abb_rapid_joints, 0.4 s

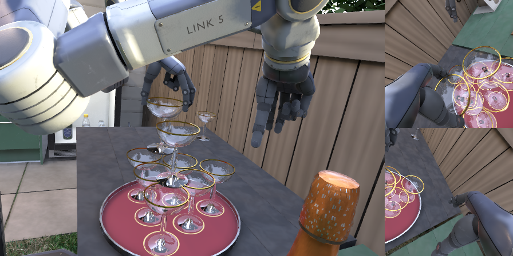R joints 82 60 -56 83 82 -91 -47, 440 -449 1015, 0 0 -100, 80 61 0, 96, tips 15 -12 123, 24 106 124, 6 106 125, -10 40 66, -22 39 59. L joints -36 44 -39 95 0 -103 45, 341 -196 1002, 1 0 -100, -88 47 -1, 83, tips 15 3 124, 24 -97 125, 6 -95 125, -10 -43 55, -22 -42 51. Torso joints 624. Base. Camera 137 -791 1141, 41 86 -30, 91 -39 13
T_ROB_R: MoveAbsJ [82.5,60.2,-56.1,83.3,82.0,-91.0,-47.5], vmax, fine, tool0;
T_ROB_R: g_MoveTo 96.0;
T_ROB_R: Set_thumb [15.3,-12.0,122.8];
T_ROB_R: Set_index [23.9,105.8,124.3];
T_ROB_R: Set_middle [6.5,105.8,125.4];
T_ROB_R: Set_ring [-9.5,39.9,66.2];
T_ROB_R: Set_little [-21.7,39.4,59.1];
T_ROB_L: MoveAbsJ [-36.1,43.7,-39.3,94.8,0.3,-102.9,45.1], vmax, fine, tool0;
T_ROB_L: g_MoveTo 83.5;
T_ROB_L: Set_thumb [14.9,2.7,124.3];
T_ROB_L: Set_index [24.3,-96.5,125.4];
T_ROB_L: Set_middle [6.5,-95.2,125.4];
T_ROB_L: Set_ring [-9.7,-43.2,55.5];
T_ROB_L: Set_little [-22.0,-41.7,50.7];
Set_torso [624.4];
Set_base [0.0,0.0,0.0];

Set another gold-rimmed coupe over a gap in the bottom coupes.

T_ROB_R: Set_thumb [15.4,-11.8,122.8];
T_ROB_R: Set_index [23.8,106.0,124.2];
T_ROB_R: Set_middle [6.4,105.8,125.4];
T_ROB_R: Set_little [-21.3,39.5,58.4];
T_ROB_L: MoveAbsJ [-36.3,42.4,-39.7,93.1,-0.2,-100.6,45.7], vmax, fine, tool0;
T_ROB_L: g_MoveTo 68.9;
T_ROB_L: Set_thumb [15.7,-11.8,125.9];
T_ROB_L: Set_index [23.0,-89.8,126.4];
T_ROB_L: Set_middle [6.4,-87.3,125.4];
T_ROB_L: Set_ring [-9.9,-43.5,55.3];
T_ROB_L: Set_little [-21.6,-41.7,50.7];
Set_base [-0.2,0.0,0.0];
